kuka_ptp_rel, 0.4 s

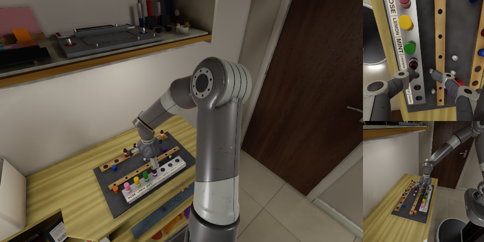R joints 46 30 46 121 -46 45 15, 529 -50 128, 7 0 -100, 100 -7 7, 32, tips 0 -29 176, 30 119 162, 0 27 178, -30 119 162. Torso joints 762. Base. Camera 10 109 840, 64 -42 -64, -56 -83 0

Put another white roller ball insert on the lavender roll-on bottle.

PTP_REL {A1 -14.10, A2 11.36, A3 -10.76, A4 -17.44, A5 -3.06, A6 6.12, A7 26.30}
GRIP(32.6)
SET_index({index_x 0.0, index_y 1.2, index_z -0.9})
SET_ring({ring_x 0.0, ring_y 1.2, ring_z -1.0})
